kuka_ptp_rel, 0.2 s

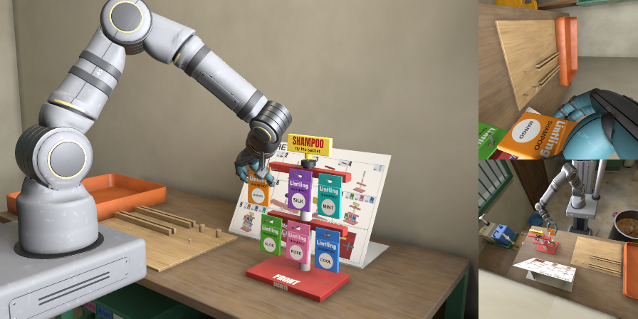R joints 8 26 -35 109 -107 -76 -4, 474 -135 234, 66 0 -75, 0 100 1, 51, tips 13 7 105, 18 73 105, 4 69 105. Torso joints 591. Base. Camera -361 -738 481, 77 61 -19, 62 -78 1

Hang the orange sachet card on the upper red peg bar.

GRIP(36.5)
